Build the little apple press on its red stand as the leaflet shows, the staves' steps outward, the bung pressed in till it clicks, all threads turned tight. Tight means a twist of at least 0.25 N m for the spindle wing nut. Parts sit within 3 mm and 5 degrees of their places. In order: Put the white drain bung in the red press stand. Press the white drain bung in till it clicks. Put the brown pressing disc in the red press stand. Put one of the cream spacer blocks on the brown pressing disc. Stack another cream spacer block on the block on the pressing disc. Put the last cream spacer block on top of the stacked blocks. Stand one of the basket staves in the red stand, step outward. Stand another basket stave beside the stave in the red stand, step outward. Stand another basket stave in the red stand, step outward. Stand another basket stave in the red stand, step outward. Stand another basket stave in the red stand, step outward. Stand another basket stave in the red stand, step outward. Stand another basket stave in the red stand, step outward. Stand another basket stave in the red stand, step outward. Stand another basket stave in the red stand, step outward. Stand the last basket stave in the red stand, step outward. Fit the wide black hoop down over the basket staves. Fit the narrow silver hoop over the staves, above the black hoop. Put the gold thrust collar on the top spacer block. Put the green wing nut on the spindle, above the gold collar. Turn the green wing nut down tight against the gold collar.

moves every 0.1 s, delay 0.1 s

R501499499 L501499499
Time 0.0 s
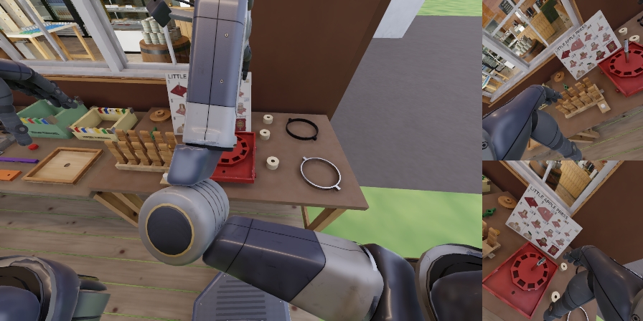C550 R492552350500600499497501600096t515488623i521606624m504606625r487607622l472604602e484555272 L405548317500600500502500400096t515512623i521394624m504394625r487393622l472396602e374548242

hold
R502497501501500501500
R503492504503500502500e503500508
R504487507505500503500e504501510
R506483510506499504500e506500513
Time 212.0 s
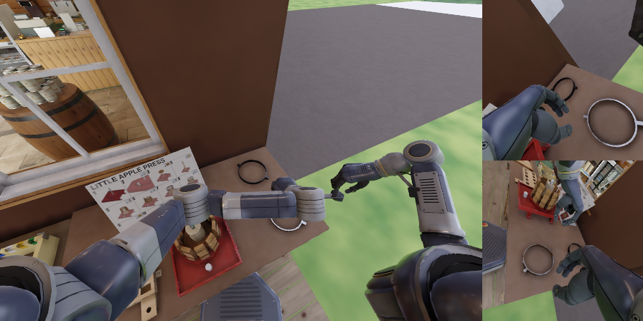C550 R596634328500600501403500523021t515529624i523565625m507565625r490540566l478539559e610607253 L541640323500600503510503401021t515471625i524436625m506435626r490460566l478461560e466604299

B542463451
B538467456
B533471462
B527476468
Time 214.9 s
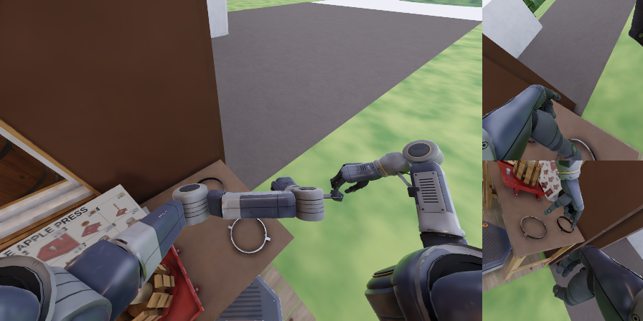C550 R596633328501600501403500523022t515528624i523566626m507564625r490540566l478539559e610607254 L541640323500600503510503401072t515512623i515395624m506456574r490460566l478461560e466604299

Rt500472501i497530501m499479471
Rt500466498i493533497m499484462
Rt500473497i494523496m501494468
Ri495511497m501498482
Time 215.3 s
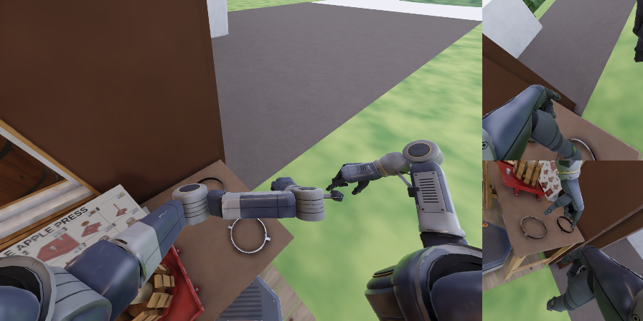C550 R596633328501600501403500523065t515493624i517602625m506544585r490540566l478539559e610607254 L541640323500600503510503401073t515513623i515395624m506456574r490460566l478461560e466604299

Rm501498492
Rm500500495
Rm500501496
hold
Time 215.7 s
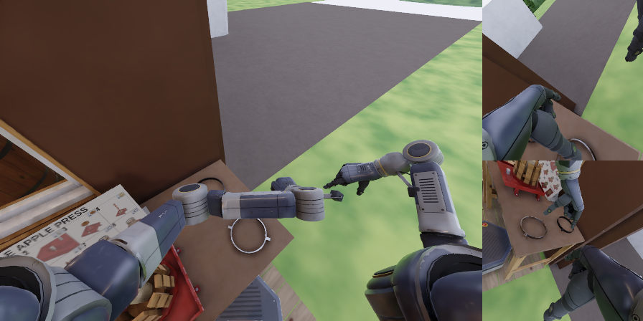C550 R596633328501600501403500523072t515488623i515606624m506543575r490540566l478539559e610607254 L541640323500600503510503401073t515513623i515395624m506456574r490460566l478461560e466604299

hold
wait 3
R495501500500502500500t500509502i500489502 L495501501t500490501i500505501
R489504502499504500500t500516502i500482502 L490503503500501499500t500483502i499511502
R481507504498507500500t500515501i500484501 L482507506500502498500t500485501i500513501
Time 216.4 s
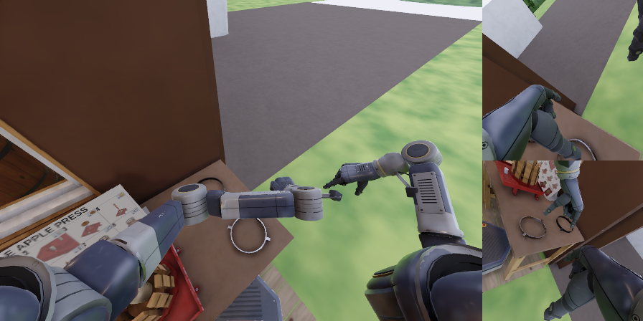C550 R594634329500600501404500526058t515496625i515595626m506543574r490540566l478539559e609608254 L539641324501600503509503400060t515503624i515401625m506456574r490460566l478461560e463605299

R473511505498510500500t500510500i500489500 L474510509500502498500t500488500i500513500
R465515507498513501500t500508499i500489500 L466514512500503497500t500489500i500511500
R459517509497516502500t500510500i500488500 L461516515500504496500t500487500i500512500e452514491
R455519510497517502500t500510500i500488500 L458518517500504496500t500488500i500512500e450512487
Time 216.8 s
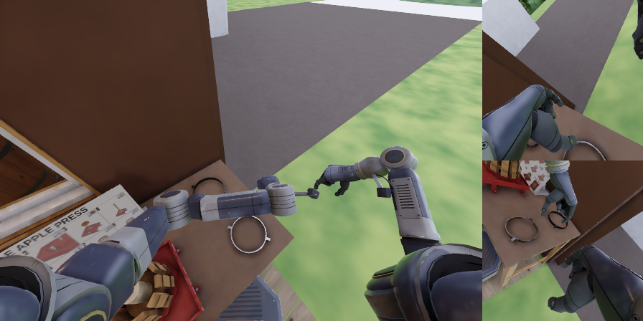C550 R579641332498600496411500545036t515510625i515579626m506543574r490540566l478539559e602616254 L525647330505600503505503400036t515487625i515417626m506456574r490460566l478461560e446611297

R454520510497517502500t500510500i500495500 L457518517500504496500t500490500i500512500e451512482
R455521510497518502500t500509500i500496500 L456518517500505496500t500497499i500506499e453511477
R455521510497518502500t500503499i500492499r500500499 L456519517500505497500t502479494i503523494m500500497r500500498l501500498e456509474
R455520510498518503500t502520495i503475493m500500498r500500498l501500498 L456519518499504496500t500500499i500502500m500501500r500500501l501500500e460505474
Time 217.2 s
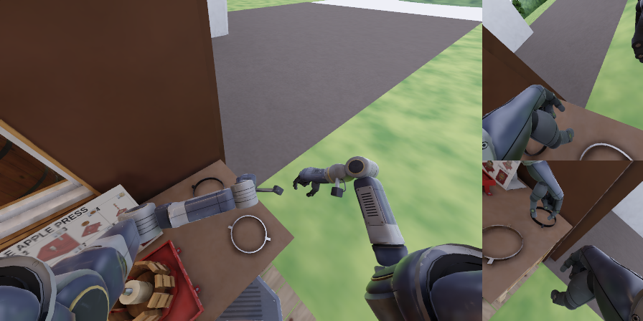C550 R560651337494599492426501567022t515521624i515571625m506543574r490540566l478539559e592624253 L507655338511599502497502400016t515475623i516433624m506456573r490460565l479461559e425616286

R455520510498518503500t500503499i500496499m500501500r500501500l501500500 L456519518499504496500t502483495i502518495m500500499r500500499l500500499e463502475
R455520510498518503500t500498501i499508502m500500501r500500501 L455519518500504496500t499508503i498491503m500500502r500500501l500500501e467499476
R455521510498518503500m500500501r500500501 L455519518499504496500e470495479
R455521510498518503500i499507501 L456518518499504497500m500500501e473492484
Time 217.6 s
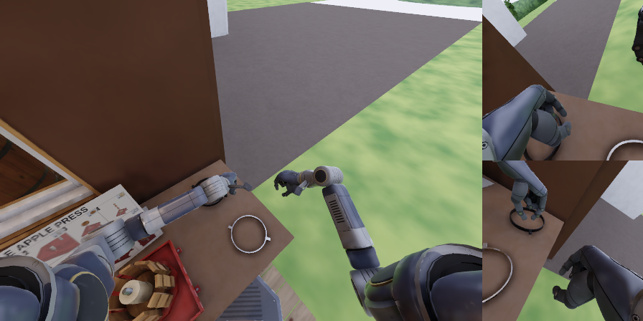C550 R539660342486599491447501585018t515524624i515569626m506544574r490540566l479539559e581630254 L488664346518598500491501400013t515473624i516433625m506456574r490460566l479461559e410616276

R455521510499518504500 L456518518500504497500i499496500e476489489
R456521510499519504500 L457518518499504496500e477485493
R456522509499519504500 L457518517499504496500e479482499
R456522509499518504500 L457519517499504496500e482479505
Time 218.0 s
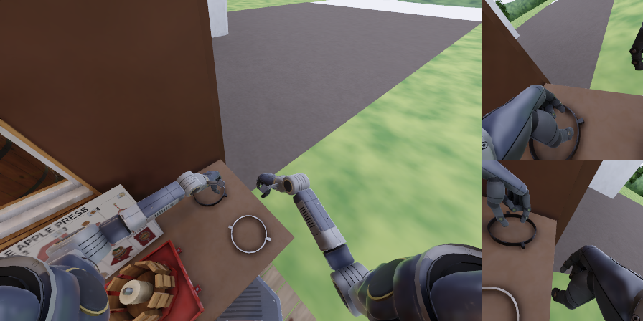C550 R519670347478597493473501596020t515522624i515571625m506544574r490540566l479539559e572632256 L469673354523597497485501401019t515477625i515430625m506456574r490460566l479461560e400610272

R457522510500518503500 L457519518499504496500
R458521510500518503500 L458517519499504497500e493485509
R459521509500518504500 L459516518499504497500e502501503
R460520509501518504500 L461516517499504496500
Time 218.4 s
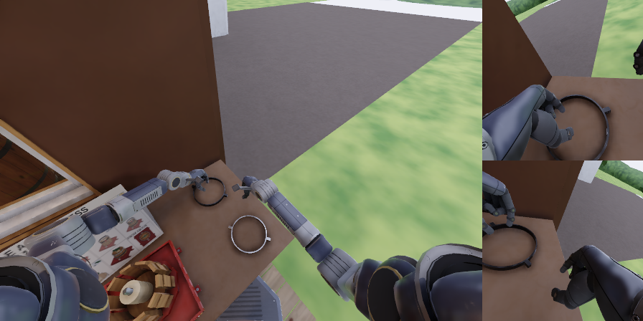C550 R499680352472596499500501600020t515522624i515571625m506544574r490540566l479539559e566632265 L450681363528596494479500402019t515477625i515430625m506456574r490460566l479461560e397604275

R461519509501518504500 L462517515499504496500
R466516508501515504500 L467514513500504497500
R472513506501512503500 L474512510500503498500
R481509504501509502500 L482508507500502499500
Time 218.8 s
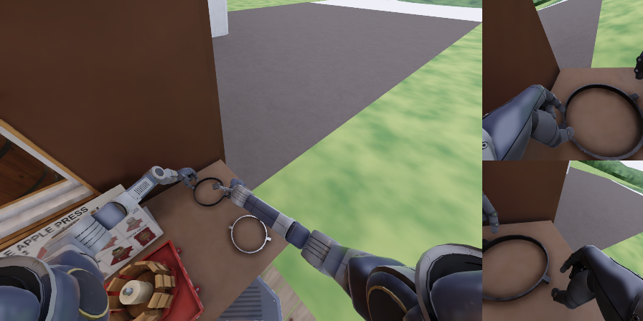C550 R484687356468595507522500598020t515522624i515571625m506544574r490540566l479539559e556628276 L435687369533594491474500403019t515477625i515430625m506456574r490460566l479461560e404609278

R489505502500506501500 L490505504
R495502500500503501500 L496501501500501500500
L499499499
hold
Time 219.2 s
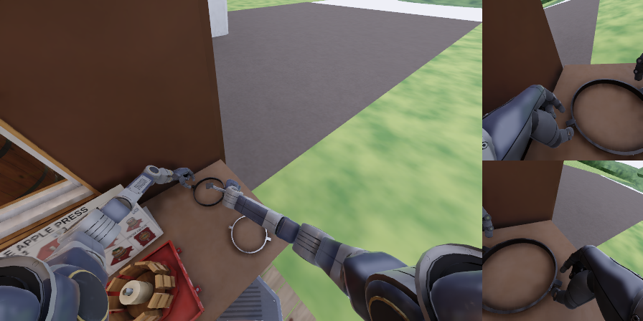C550 R480689357467594509527500596020t515522624i515571625m506544574r490540566l479539559e552627279 L432689370534594490472500404019t515477625i515430625m506456574r490460566l479461560e406609281

hold
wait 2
R502499499 L502499499
L503499499
R502499499
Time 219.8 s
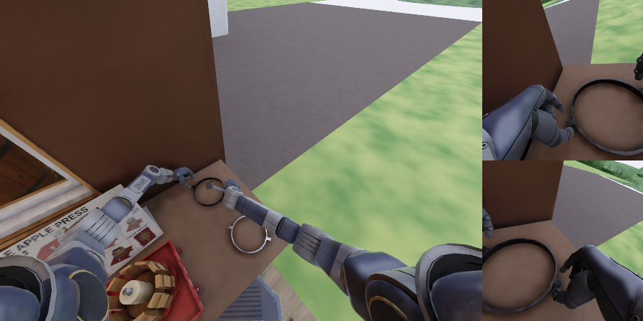C550 R480689357467594509527500596020t515522624i515571625m506544574r490540566l479539559e552627279 L432689370533594490472500404019t515477625i515430625m506456574r490460566l479461560e407609281

hold
hold
R501504500500499500500t500503500i500498500 L501503497500498500500t500495500i500502500
R501509501500498500500t500506500i500495500 L501508495500497500500t500493500i500505500
R502512500500498500500e499496505 L500512495t500493500
